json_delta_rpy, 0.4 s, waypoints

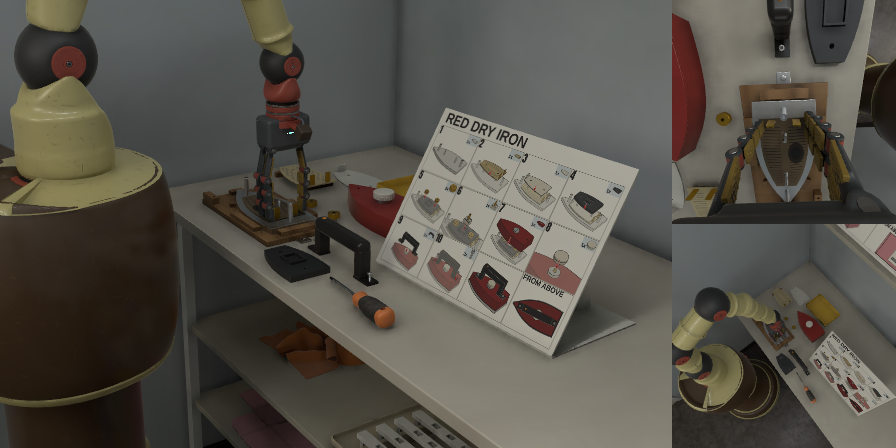R 442 -68 51, 0 0 -100, -99 16 -1, 66. Base. Camera -667 -1412 701, 63 68 -37, 74 -68 1

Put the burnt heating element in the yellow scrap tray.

{"arm": {"position": {"x": -0.2, "y": -0.2, "z": 0.0}, "grip": 0.19}}
